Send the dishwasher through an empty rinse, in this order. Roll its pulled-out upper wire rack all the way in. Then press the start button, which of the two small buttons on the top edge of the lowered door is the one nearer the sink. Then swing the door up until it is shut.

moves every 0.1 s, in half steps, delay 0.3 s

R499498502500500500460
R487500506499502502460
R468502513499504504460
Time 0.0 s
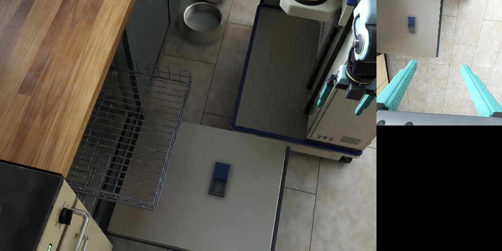C563 R591738378499600500597501477080e592666467

R443502519499508508460
R422504525500512513460
R408508531501518517460
R400510535499522523460
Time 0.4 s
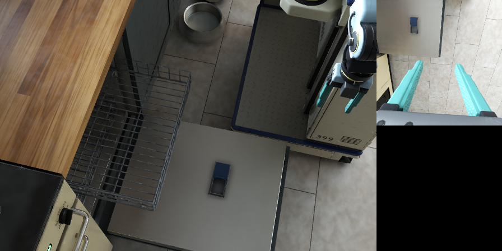C563 R582739381495600500596505473044e591665469

R400510535498524527500
R407512533498524527500
R417514530500524527500
R423512530500526527500
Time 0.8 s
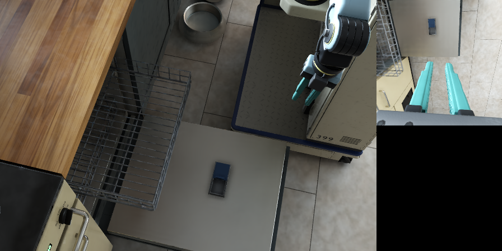C563 R562741387478598501588520457008e590663473

R431512526498526527500
R433512525498524527500
R438514524500524527500
R439514525500526527500e494508485
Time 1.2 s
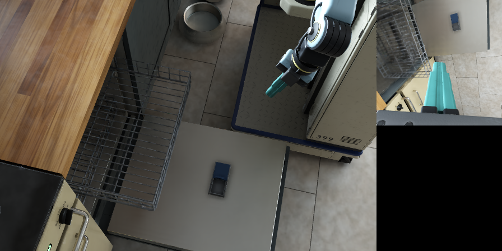C563 R545744393461592505573535442000e590663474

R442516523500526527500e489510482
R445516522498524527500
R446518523498524527500
R449518521500524525500
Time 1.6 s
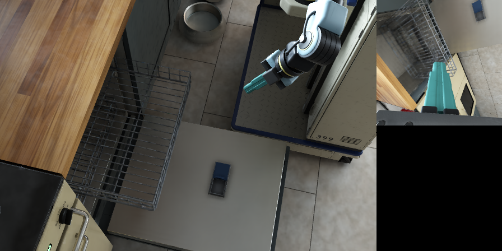C563 R532748398445582514553547429000e589664471

R449520521500526525500e488522467
R451520522500526527500e484524465
R450522524498526527500
R451526522498524527500
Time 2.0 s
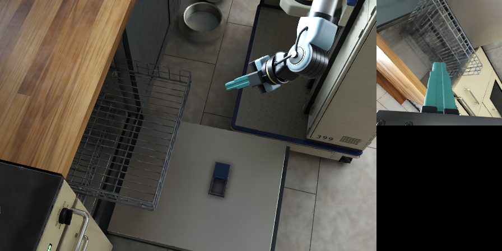C563 R521752402434571524529554421000e588668465

R451528522500524527500
R455530521500524525500
R460530521500520521500
R465528518499516516500
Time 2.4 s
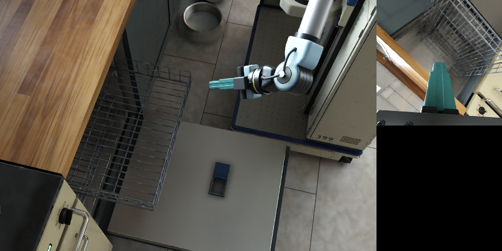C563 R511758406427557537503556417000e587675456

R479520514499510510500
R492508506
R499500502499500502500
hold
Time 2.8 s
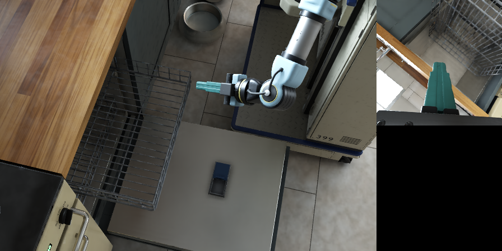C563 R505764409425550544489556418000e585681448

hold
R499500502
R499506502e497508501
R499516502e497518501
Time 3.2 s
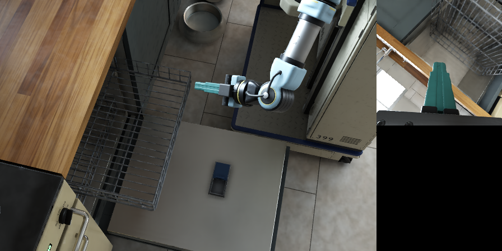C563 R504764409425550544488555417000e585681448

R500526500e498528499
R500532500e500536500
R500540500e500542500
R500546500e501546498
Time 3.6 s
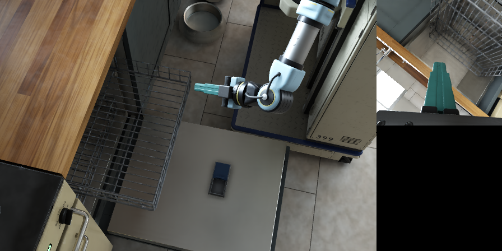C563 R504767410425550544488555417000e585685448

R499554502e500548494
R501550503e499546496
R501540503e500542500
R500536500e499542502
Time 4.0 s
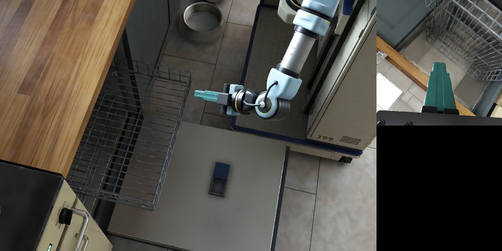C563 R504778409425550544489555417000e585695447

R500540500e500544500
R499542502e500544500
R499542502e500544500
R500544500e498544499
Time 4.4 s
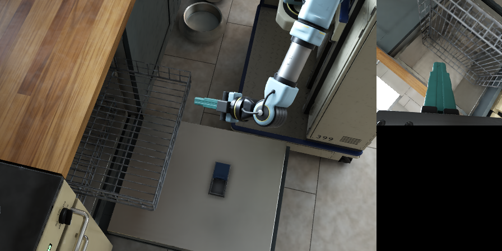C563 R504788409425550544489555417000e585704447

R500542500e498542499
R499538502e500540500
R501540503e500542500
R502542501e501544498
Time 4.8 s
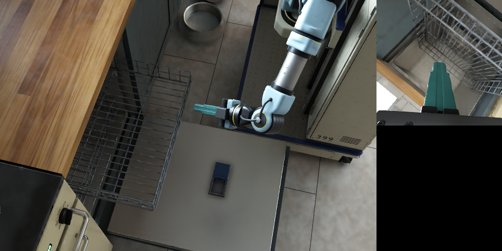C563 R504797409425550544488555417000e585713447

R500540500e500542500
R500540500e500542500
R499538502e500542500
R499540502e500542500
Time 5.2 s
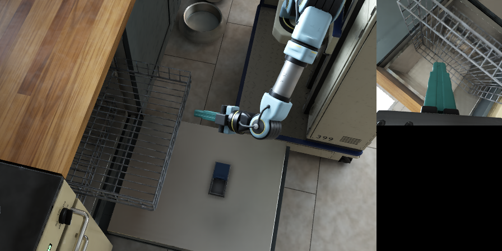C563 R504806409425550544489555417000e585722447

R500540500e500542500
R500542500e501544498
R500540500e500542500
R499538502e500540500
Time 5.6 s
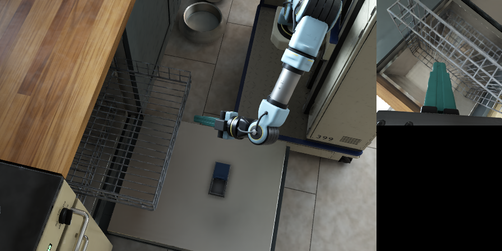C563 R504815410425550544489555417000e585731447

R499538502e500540500
R502538501e500540500
R502538501e500540500
R499536502e499540502
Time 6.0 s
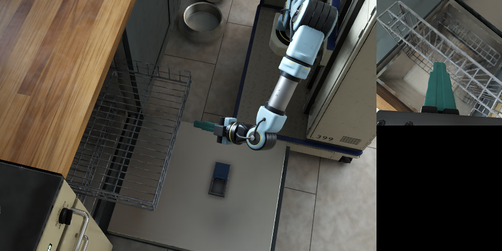C563 R504824410425550544489555417000e585740447

R499532502e499540504
R500524500e501532504
R500514500e499520502
hold
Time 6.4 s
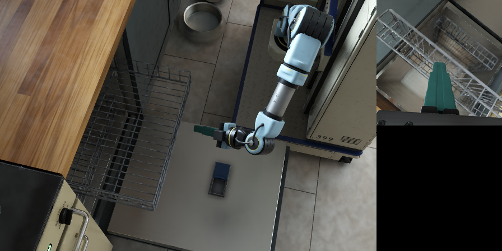C563 R504832410425550544488555417000e585749448

hold
hold
hold
hold
R482500503
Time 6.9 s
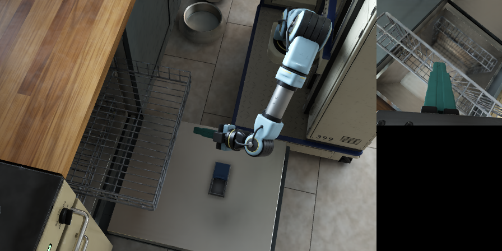C563 R504833410425550544488555417000e585751448

R462500507
R444500509
R436498511
R439498512
R443498513
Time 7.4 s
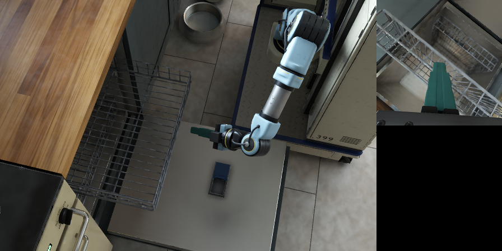C563 R497834411425550544488555418000e582752448

R439500514
R418500520
R402500523
R390500527
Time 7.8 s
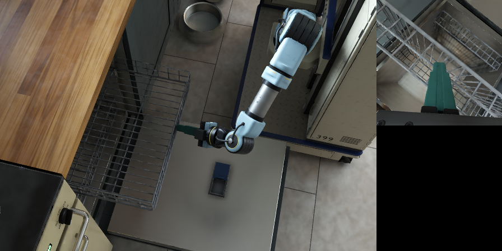C563 R487833412426550544488555418000e576754447

R386500528
R384500527
R384500527
R384500527
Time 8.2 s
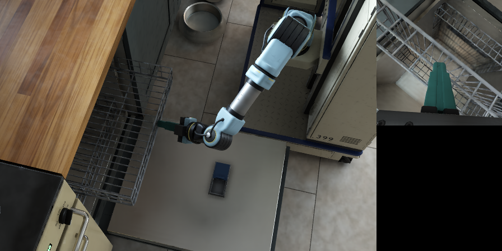C563 R465833418426550544488555418000e566759447

R384500527e428538514
R386500528
R384500527
R386500528
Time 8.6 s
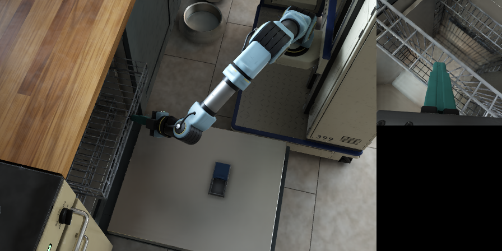C563 R445833422426550545488556418000e552766448

R395500527499496502500
R407500522
R425500518
R443500513
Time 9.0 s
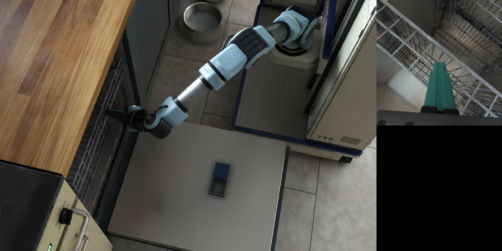C563 R421833428426550544488555418000e537778451

R461500509
R475500507
R480500504
R477500505
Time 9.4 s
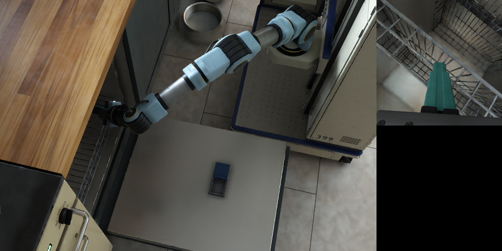C563 R410833431425550544488555418000e529787453

R473500506
R470500507
hold
hold
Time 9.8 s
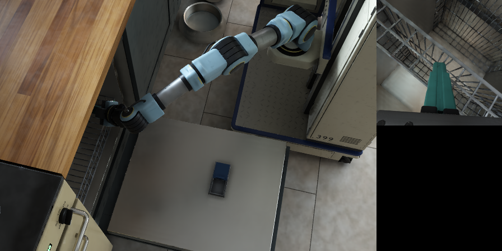C563 R409833431426550545487555418000e528788453

R484502505
R500504500
R525508495
R556512489
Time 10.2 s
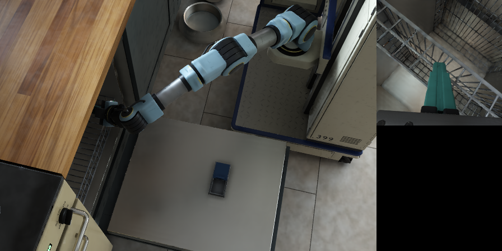C563 R409833431426550545487555418000e529788453

R586510482
R602516483e566434486
R608520485499502497500e565442487
R610522485e566452486
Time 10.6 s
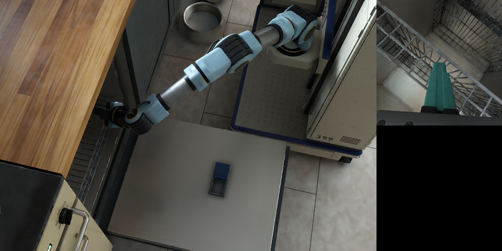C563 R420836429425549544489555417000e538778450

R609522487499502497500
R609524489499502497500
R606526490
R609528489499504497500
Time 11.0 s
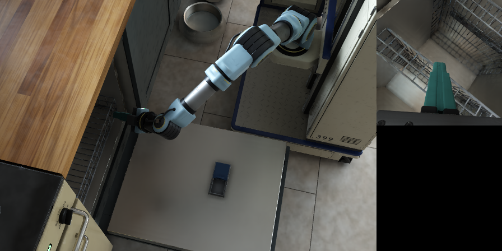C563 R443841425425551543489555417000e552767448

R609528489497504497500
R608530491
R607532493499502497500e547484496
R607532493499502497500e544486495
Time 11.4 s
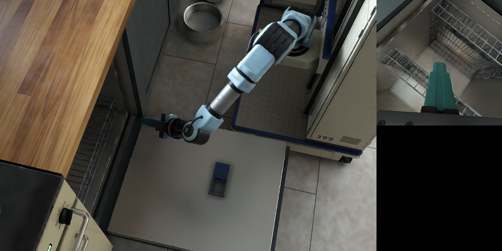C563 R466847423427552543488554416000e565761445

R605532494499502497500e544490493
R605534494497502497500
R605536494497504497500
R605536494
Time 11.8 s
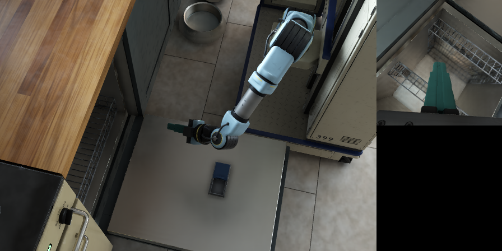C563 R487853422427553543489553416000e576758444

R607538495499502497500e523500493
R604538496499502497500e514500496
R602538497497504497500e508506494
R604542496e503512490
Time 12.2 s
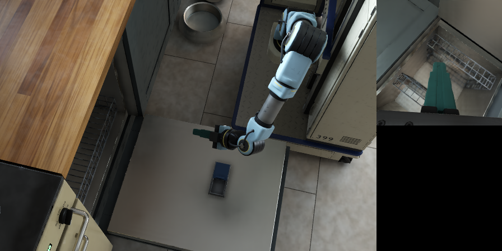C563 R513863420429555543488551415000e585757442

R604540498499502497500e504514487
R604542498499502497500e506520481
R604544498497502497500e505526478
R601546499e500532475
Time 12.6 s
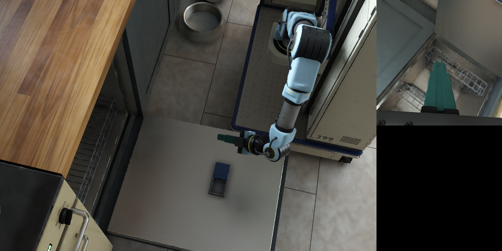C563 R535871420430557543488550414000e586759440

R601548499499502497500e507538471
R599550499499504497500e508544469
R599550499497504497500e502550467
R597552498e507552466
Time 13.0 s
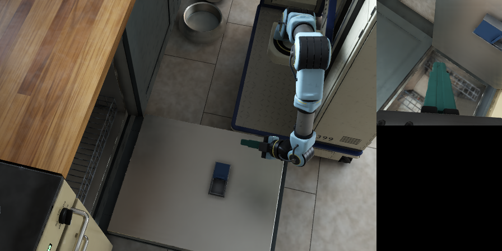C563 R557881419431558543488549414000e588766434

R597556500499500497500e512560464
R597558500499502497500e512568464
R592560501499502497500e509576465
R590566502497502497500e519580466
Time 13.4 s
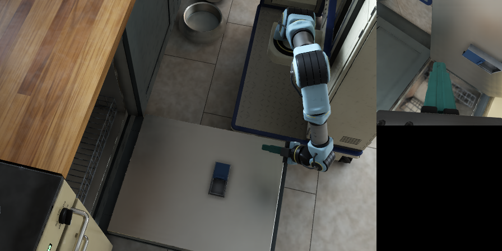C563 R579893419433560543487548413000e590778427

R583574504e519590468
R573576503e514600471
R556576503e509594478
R537568502e511580485
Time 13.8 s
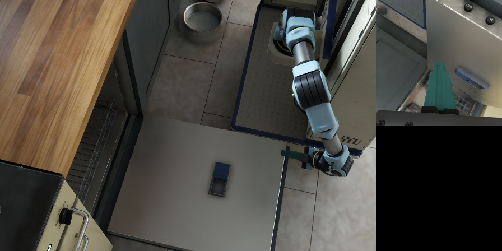C563 R598907419434562543487546412000e594795419

R518554502e499562491
R506536502e485550495
R500518500
hold
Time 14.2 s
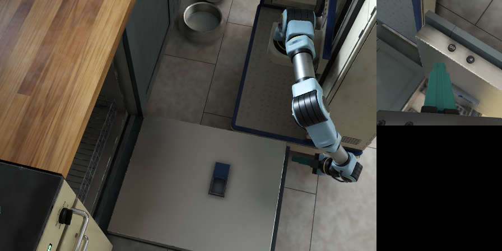C563 R607921420434562543487547413000e595813416

hold
hold
hold
hold
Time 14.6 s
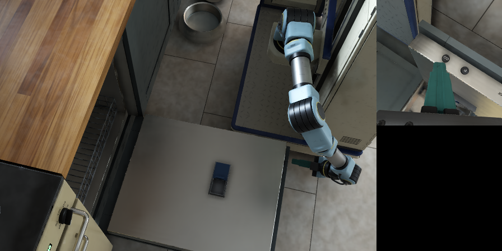C563 R607924420435562543487546412000e594817416

R499498502
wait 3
R496510501
R494524500
R491532501
R489532501
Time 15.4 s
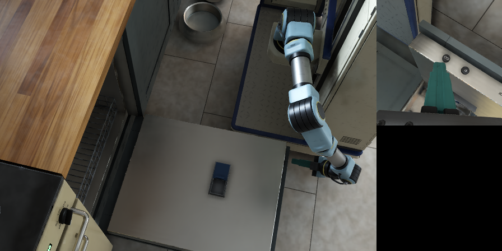C563 R606925420435562543487546412000e594817416

R484528503
R482524505e487520500
R477512505
R479502506
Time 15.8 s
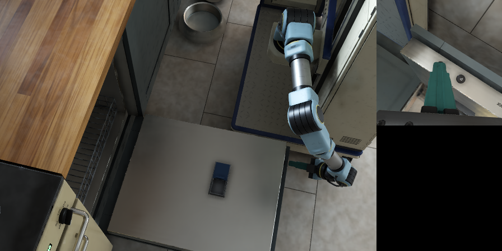C563 R604933420435562543487547412000e594822415

R484498503
R484498503
R482498503
R487498502
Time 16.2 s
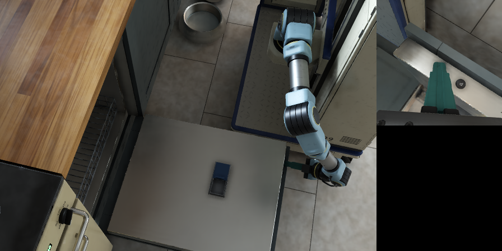C563 R601934421435563543487546412000e591823415

R506500496501500504500
R530504485499498508500
R547518471496494513500
R546536462493490517500e543590503
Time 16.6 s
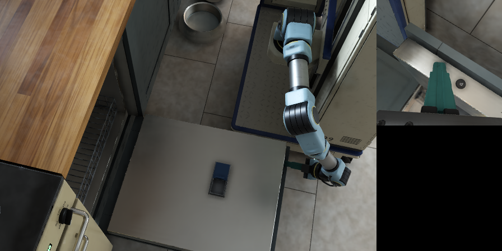C563 R601934421435563543487546412000e592823415

R524552459491490520500e522614511
R496562461491490520500e524608516
R474560464492490518500e528582517
R454556468493492517500e509570518
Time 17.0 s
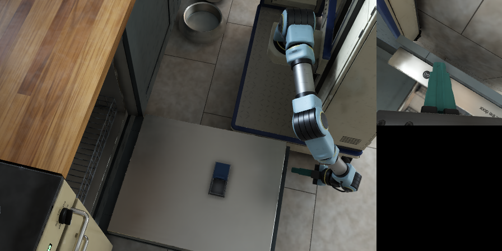C563 R609943412425555536486540409000e601839416

R438544476494494511500e479554514
R431532486496496505500e460532508
R437518492
R453510497
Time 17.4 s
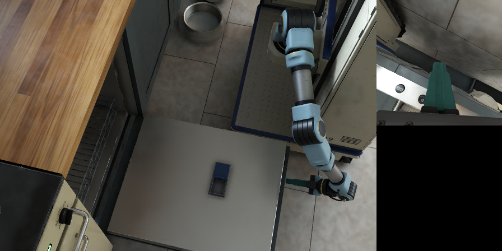C563 R601953406418549531486535407000e603855420

R473502498
hold
hold
hold
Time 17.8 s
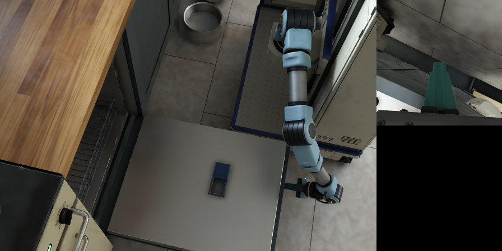C563 R590956405418548530487534407000e597856420

R500474500
R500448500
R501422498e476440484
R500402500e470426484
R498388499e464410486
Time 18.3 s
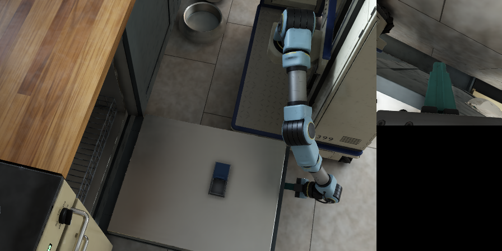C563 R590951405418548529487534407000e595851419

R493384502499500502500e478398489
R489382503e488388492
R486384504499500502500e498380499
R482382505497500501500e496378507
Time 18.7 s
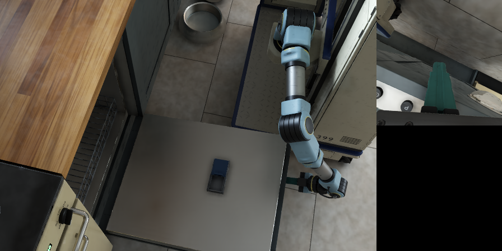C563 R590932405417548529487534407000e589832416

R478384503497500503500e493384515
R473384506497500503500e497382522
R470386507497500503500e493386529
R466388508497500503500e486394536
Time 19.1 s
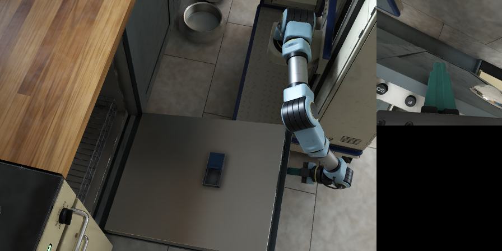C563 R586905406416547527487532406000e587807417

R461390509497498503500e497390543
R457390509497498503500e496392551
R455392510497500503500e487402555
R451396514496500505500e477414558
